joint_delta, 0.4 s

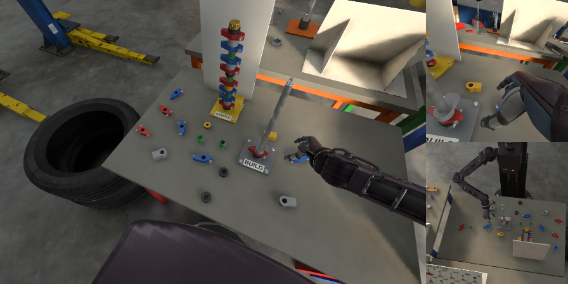R joints 70 52 -104 118 16 -49 121, 485 -93 815, 11 49 -87, 97 -23 0, 44, tips 12 1 104, 13 77 105, 5 37 62, -8 34 55, -18 33 49. Torso joints 629. Base. Head 24 59. Camera 113 26 1335, 47 22 -85, 41 -91 0

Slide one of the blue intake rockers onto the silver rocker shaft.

R440542513446432485603499t500500500i500500500m500500500r500500500l500500501
